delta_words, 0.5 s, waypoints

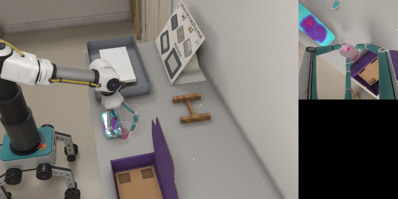R -105 948 858, 21 98 -4, 52 -15 -84, 50, tips 0 -31 199, 27 16 199, -27 16 199. Base. Camera 1044, 0 67 74, 100 0 0

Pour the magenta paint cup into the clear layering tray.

R right 15 down 48 near 41 tipnear 5 ccw 8 tipright 2 close 15t500511498i485491496m515491496 B500500500
